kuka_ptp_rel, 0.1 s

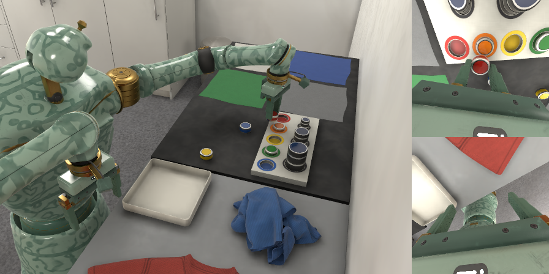R joints 141 35 -87 119 -100 117 -133, 451 -112 913, 0 0 -100, 0 -100 0, 110. L joints 109 76 -64 82 143 -144 62, 538 542 848, -1 -1 -100, 0 -100 1, 37. Torso joints 82. Base. Camera 994 -426 1553, -48 63 -61, 80 60 0

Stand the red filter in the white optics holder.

L: PTP_REL {A1 -0.11, A2 -1.03, A3 0.84, A4 -4.08, A5 -1.63, A6 -0.35, A7 -3.19}
L: GRIP(34.0)
